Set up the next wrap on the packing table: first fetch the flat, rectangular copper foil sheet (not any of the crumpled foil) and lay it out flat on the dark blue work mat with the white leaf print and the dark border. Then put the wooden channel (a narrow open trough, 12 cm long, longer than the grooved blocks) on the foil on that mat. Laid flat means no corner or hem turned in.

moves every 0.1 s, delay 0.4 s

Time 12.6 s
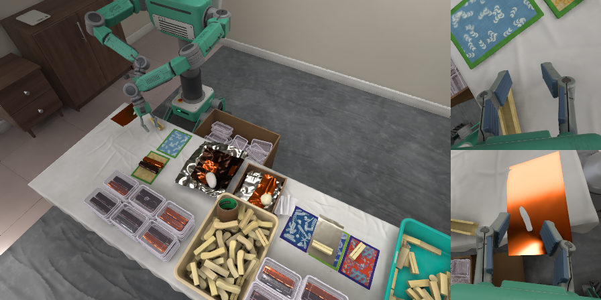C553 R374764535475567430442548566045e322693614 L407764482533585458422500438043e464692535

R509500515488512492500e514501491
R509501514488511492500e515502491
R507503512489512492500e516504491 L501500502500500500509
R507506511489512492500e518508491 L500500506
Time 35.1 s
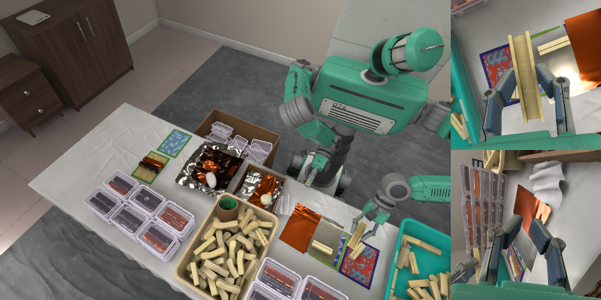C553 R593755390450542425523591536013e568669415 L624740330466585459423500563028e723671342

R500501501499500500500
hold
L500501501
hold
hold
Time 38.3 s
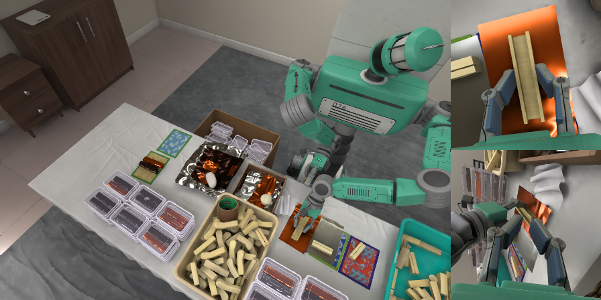C553 R593755391450542425523591535013e569669415 L583773349473588460417500556028e673692351

L501501500
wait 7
L501501500500500500520
hold
hold
hold
L500501501
hold
L501500501
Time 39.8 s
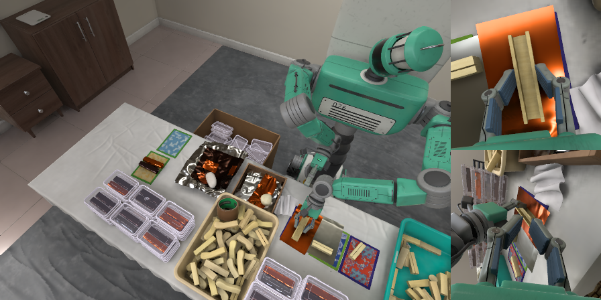C553 R593755391450542425523591535013e569669415 L583773349473588460417500556029e673692351

L501495501
L501488502
L502477503
L503466504
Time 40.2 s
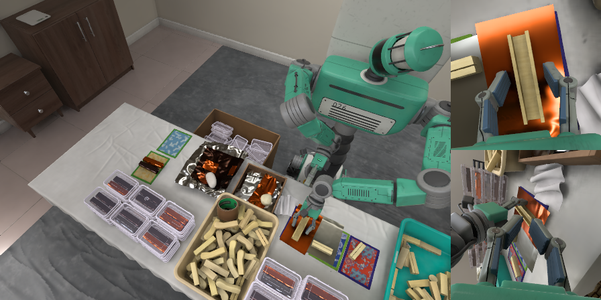C553 R593755391450542425523591535013e569669415 L583773349473588460417500556048e673692351

L508457508
L514453513
L516457515
L515464514
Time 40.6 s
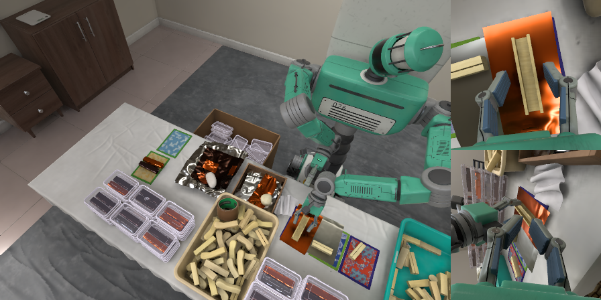C553 R593755390450542425523591535013e569669415 L584765349473587460417500556048e674689350

L511475511
L507485507
L504494503
hold
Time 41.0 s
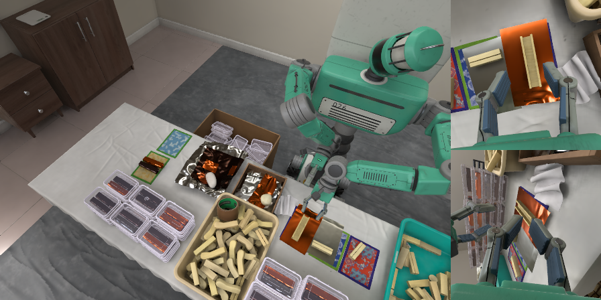C553 R593755391450542424523591535013e569669415 L589746355473587460417500556048e680676349

hold
L500500501
hold
hold
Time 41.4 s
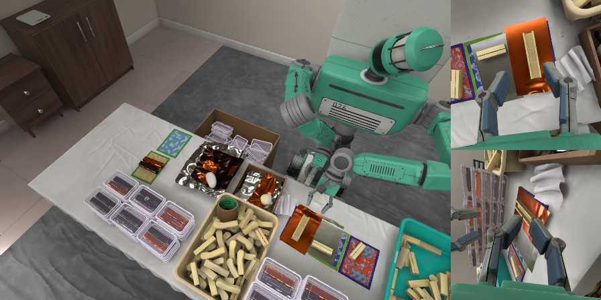C553 R593755390450542425523591535013e569669415 L592740357473588460417500556048e683671349

hold
L500500502
hold
hold
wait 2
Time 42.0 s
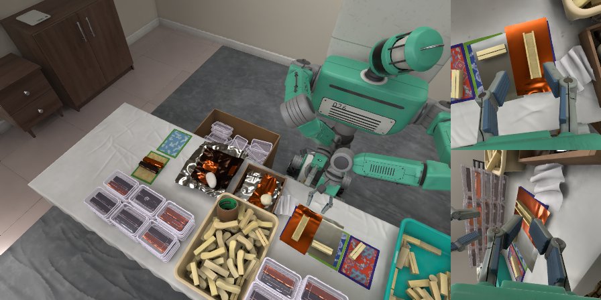C553 R593755390450542425523591535013e569669415 L592740357473588460417500556048e683671349

hold
hold
hold
hold
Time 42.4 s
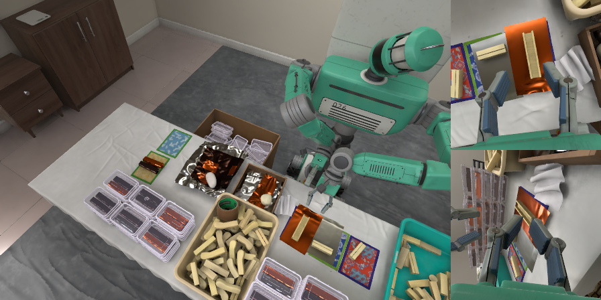C553 R593755390450542425523591535013e569669415 L592740357473588460417500556048e682671349

hold
hold
hold
hold
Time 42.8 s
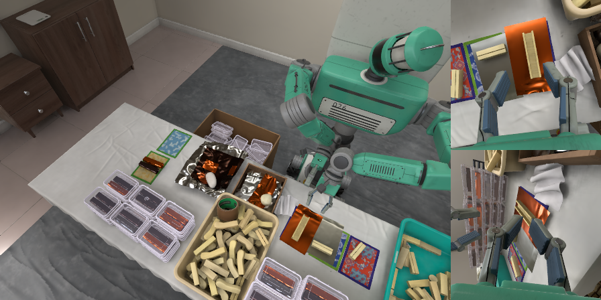C553 R593755390450542425523591535013e569669415 L592740357473588460417500556048e682671349

done
